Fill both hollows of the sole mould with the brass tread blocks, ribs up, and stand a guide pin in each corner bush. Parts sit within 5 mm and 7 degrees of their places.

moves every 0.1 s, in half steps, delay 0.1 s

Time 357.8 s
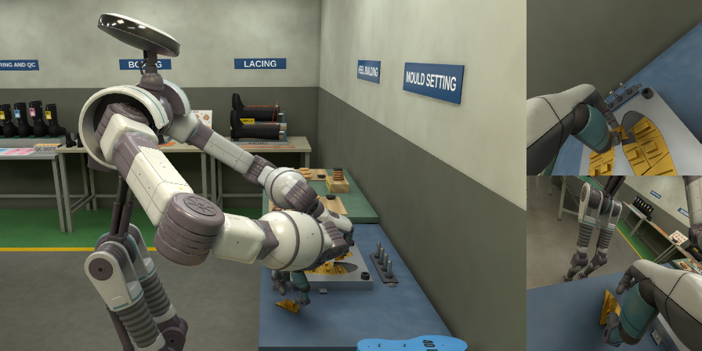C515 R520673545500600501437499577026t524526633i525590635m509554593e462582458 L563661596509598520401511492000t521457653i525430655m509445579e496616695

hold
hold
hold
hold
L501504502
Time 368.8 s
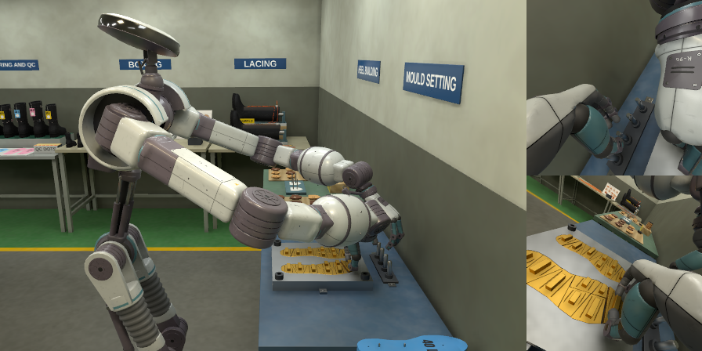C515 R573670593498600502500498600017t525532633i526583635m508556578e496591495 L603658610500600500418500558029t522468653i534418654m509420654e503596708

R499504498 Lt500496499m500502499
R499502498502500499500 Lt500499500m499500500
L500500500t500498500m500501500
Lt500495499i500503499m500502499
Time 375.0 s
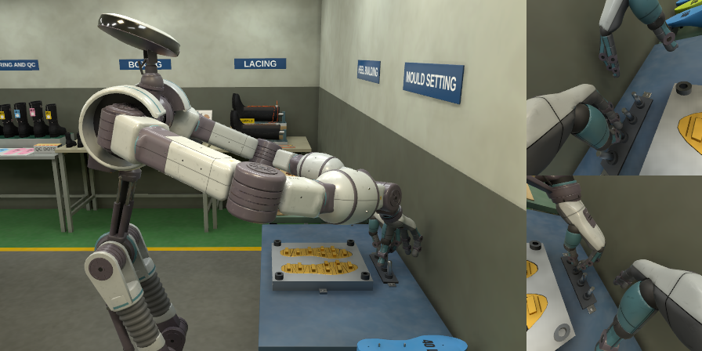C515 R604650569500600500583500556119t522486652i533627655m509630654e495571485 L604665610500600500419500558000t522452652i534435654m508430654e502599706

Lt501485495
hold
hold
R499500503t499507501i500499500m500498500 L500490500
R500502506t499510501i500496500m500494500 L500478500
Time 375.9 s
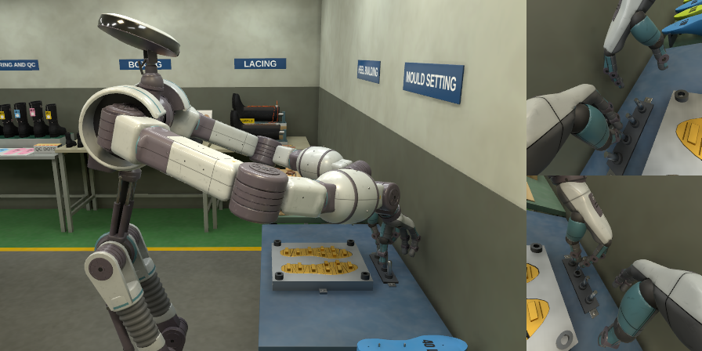C515 R604651574500600500583500556093t521503653i534616655m509617654e497573488 L600654610501600500419500558000t522452653i534435654m508430654e501596711

R499510545t500511500i500493500m500489500 L401484531497500499500e454500584
R499506545t500511500i500490500m500489500 L378492539497500499500e437506592
R499508545t500511500i500489500m500489500 L366500541497500499500e428510591
R501508544t500510500i500489500m500490500 L365500539497500499500e425506588
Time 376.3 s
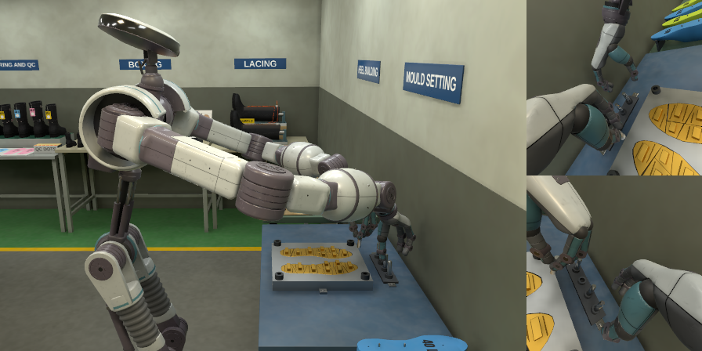C515 R604653584500600500583500556068t521516653i534606654m509603654e501573493 L576651618503600499419503558000t522452653i534435654m508430654e489597730

R500510542t500509500i500489500m500490500 L365504539498500501500e423504582
R500510542500502500500t500508500i500489500m500489500 L365502539498500501500e422500579
R502508542t500508500i500489500m500489500 L365500539497500499500e420494575
R500510542t500508500i500489500m500489500 L363502540e417490572
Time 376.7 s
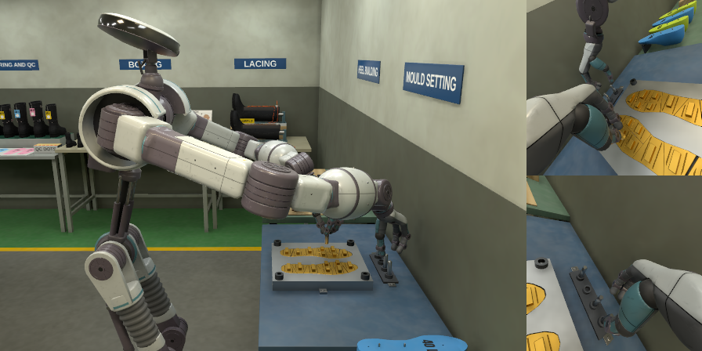C515 R604655593499600500584501555043t521527653i534591654m509590654e504575499 L548651626505600497418506557000t522452653i534435654m508430654e472597747

R500508536t500508500i500490500m500495500 L366502541498500501500t500485495i498506498m500510496e416486568
R499506528t500502500i500495500m500495500 L368502540497500499500e415480564
R497512516t500503500i500496500m500497500 L377504535
R500508506i500499500m500498500 L396502530500500500500
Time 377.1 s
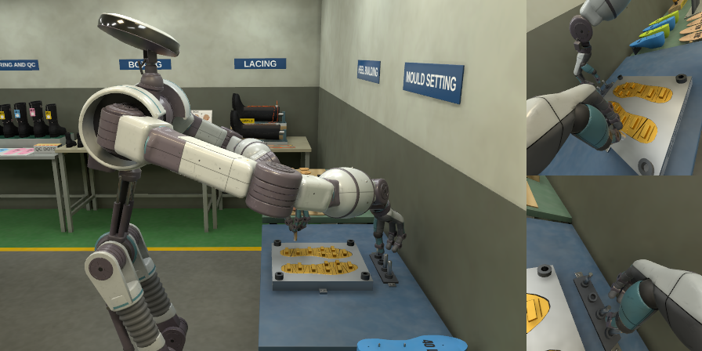C515 R604657599499600500584501555029t521533653i534582655m509582654e506576503 L521652634507600495418508557000t522452653i533435654m509430655e454594760

Rt501512497i499494499m500495498 L433502520
Rt500501500i500499500m500499500 L465506508
Rt500505499i500497499m500497499 L488504502
R502502499t499496501i500502500m500502501
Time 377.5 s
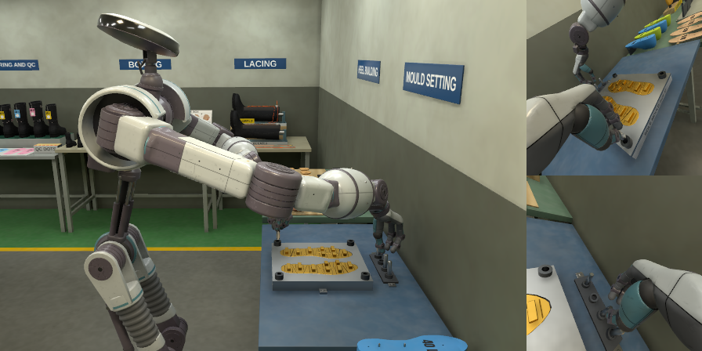C515 R604657599500600500584500555021t522538652i533579654m509579654e506576504 L511652637507600496418508557000t522452653i533435654m509430655e447592764

hold
Ri500502501
L500500500
hold
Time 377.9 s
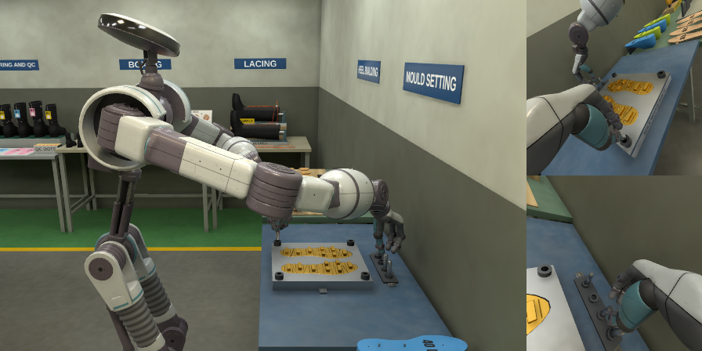C515 R604657599500600500584500555024t521536653i533581655m509581654e506576504 L511652637507600496418508557000t522452653i533435654m509430655e447592764

hold
L500502500504502499500
L498504501509502497500
L498506501508502497500
L498506501m499511495
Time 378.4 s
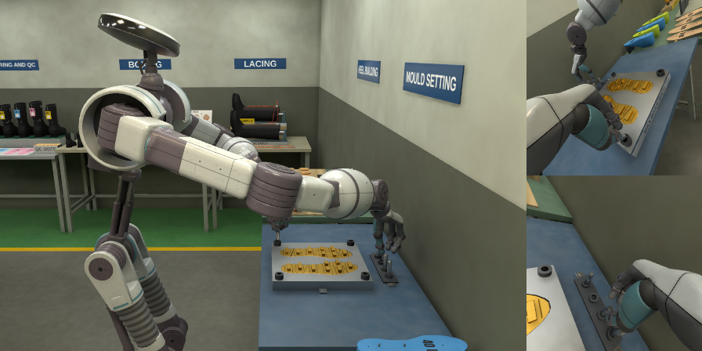C515 R604657599499600500584501555024t521536653i533581655m509581654e506576504 L511653637508600499419507558000t522452653i533435654m509430655e448593763

R500500500 L500508500
L500510500
L500510500
L500510500
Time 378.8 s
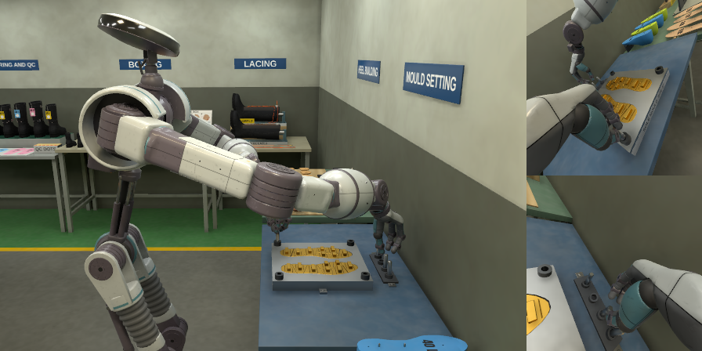C515 R604657599499600500584500555024t521536653i533581655m509581654e506576504 L511655637508600500419507559000t522453653i533435654m508430655e448594763

L500510500
L500510500
L501510502
L500510500
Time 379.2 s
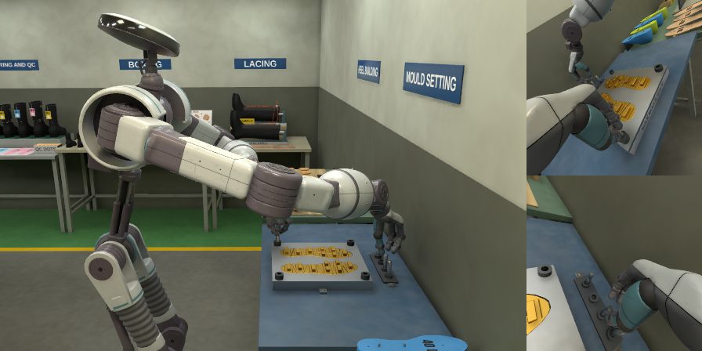C515 R604657599500600500584500555024t521536653i533581655m509581654e506576504 L511657637508600500419507559000t522453653i533435654m508430655e448595763

L500510500
L500508500
L500500500
hold
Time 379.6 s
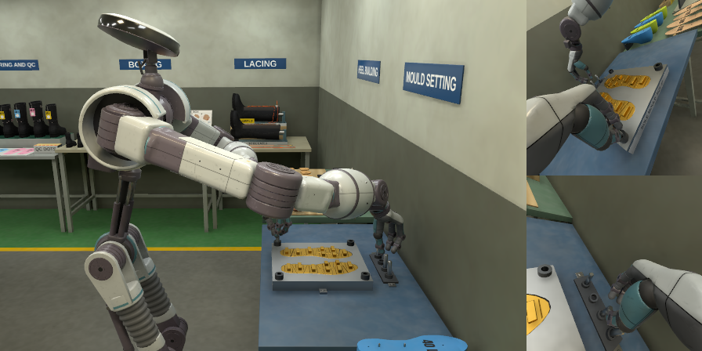C515 R604657599500600500584500555024t521536653i533581655m509581654e506576504 L511658637508600500419507559000t522453653i533435654m508430655e447595762

hold
hold
Lt499485494i499505498m500510494
hold
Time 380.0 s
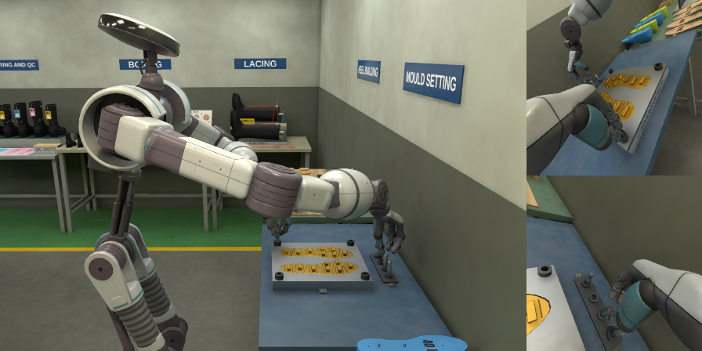C515 R604657599499600500584501555024t521536653i533581655m509581654e506576504 L511658637508600500419507559000t522453653i533435654m508430655e447595762

L500500500
R500504500
R501508502
R501516502502498499500
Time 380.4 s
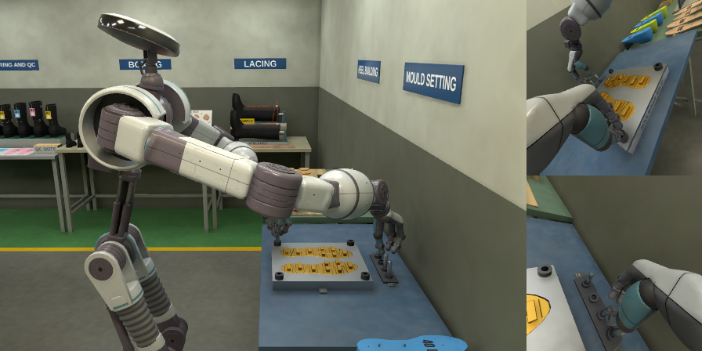C515 R604658599499600500584500555024t521536653i533581655m509581654e506577504 L511658637508600500419507559000t522453652i534436654m509430654e447595762

R500522500
R500524500
R501520502
R500514500
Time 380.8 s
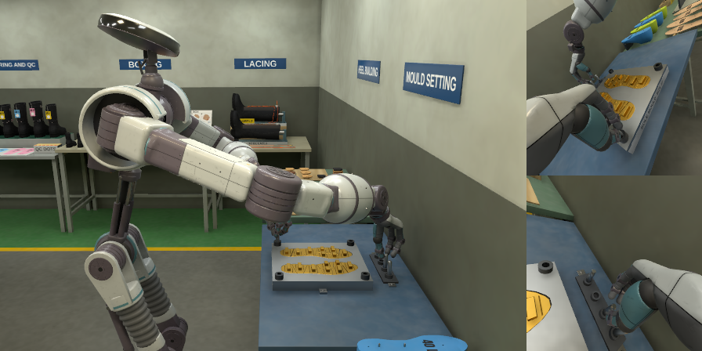C515 R604662599500600501583500556024t521536653i533581655m509581654e505580505 L511658637508600500419507559000t522453652i534436654m509430654e447595762

R500510500
hold
hold
Rt500501500i500498500m500499500
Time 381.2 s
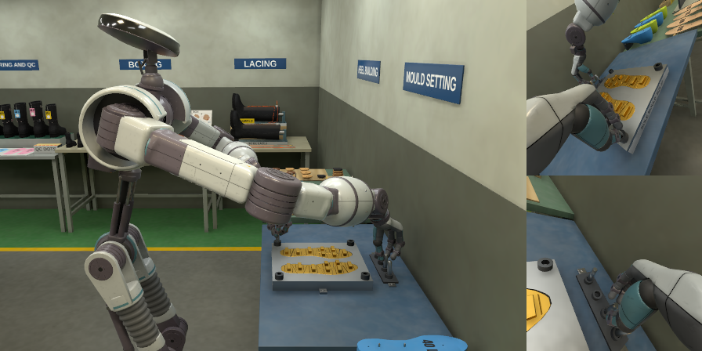C515 R604664600500600501583500556024t521536653i533581655m509581654e505580505 L511658637508600500419507559000t522453652i534436654m509430654e447595762

Rt500504500i500495500m500496500
Ri500495500m500495500
Rt500504500i500494500m500495500
Rt500503500i500494500m500495500
Rt500503500i500494500m500495500
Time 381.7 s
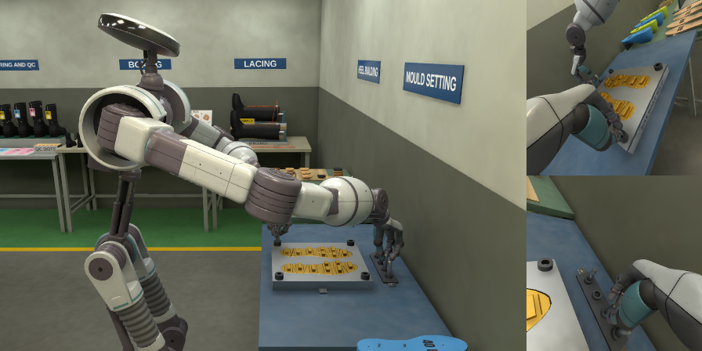C515 R604664599500600501583500556014t521540653i533574655m509575654e505580505 L511658637508600500419507559000t522453652i534436654m509430654e447595762

Rt500503500i500494500m500495500
Rt500503500i500494500m500495500
Rt500503500i500495499m500495500
Rt500501500i500498499m500499500
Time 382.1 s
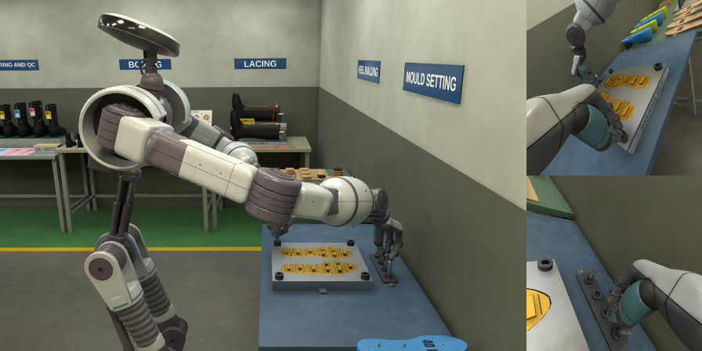C515 R604664599500600501583500556005t521543653i534567655m509570655e505580505 L511658637508600500419507559000t522453652i534436654m509430654e447595762

Rt501508497i499497498m500497498
Rt501515495i499495498m500495496
Rt502517494i498493497m500493496
Rt501515495i498492497m499492496
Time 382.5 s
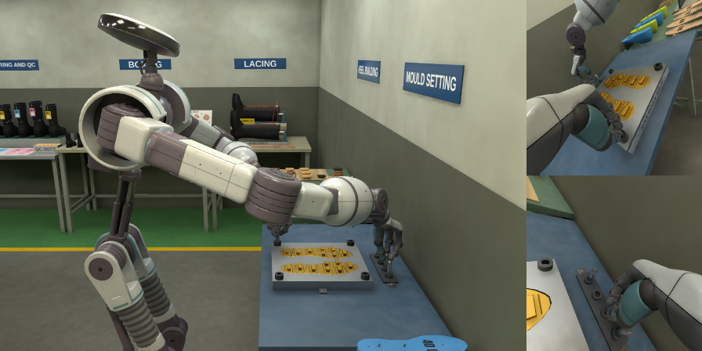C515 R604664599500600501583500556002t522545652i534566654m509569654e505580505 L511658637508600500419507559000t522453652i534436654m509430654e447595762

hold
Rt501512496i499494498m499493497
Rt501509498i499496499m500494498
R500498500i499497499 Lt499488496i499503499m499509496
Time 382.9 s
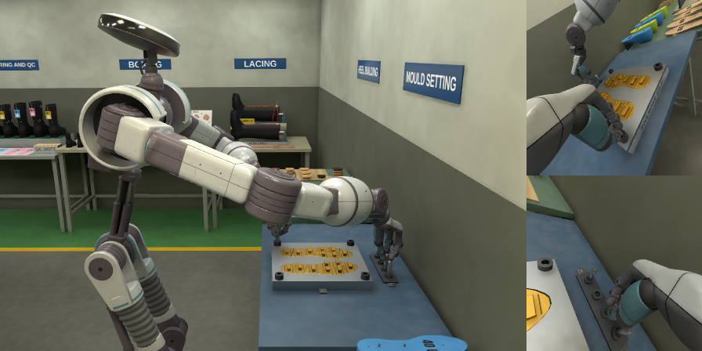C515 R604664599500600501583500556000t522546652i533564654m508569654e505580505 L511658637508600500419507559000t522453652i534436654m509430654e447595762

R500492500m500494497 Lt500495499i500501500m500503499
R499482498 L500498500t500501500i500499500m500499500
R496460499
R489442498e499466479 L500498500t500501500i500499500
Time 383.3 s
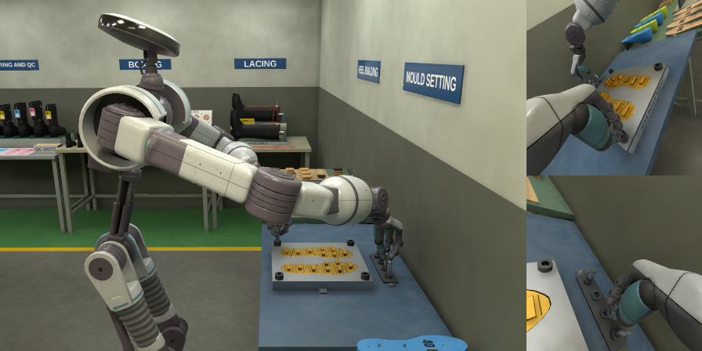C515 R604661599500600501583500556001t522546653i533565654m509570654e505579504 L511658637508600500419507559002t522454653i534435654m509429655e447595763

R465444491499500498500t500511496i499496498m500493496 Li500499500m500499500
R434462481t501512495i499495498m500492496 L500496500t500503500i500497500m500498500
R399484472502500499500t501514495i499494498m500491496 L497492499t500507500i500489501m500493500
R379492464e441498411 L499482498t500510500i500485500m500489499
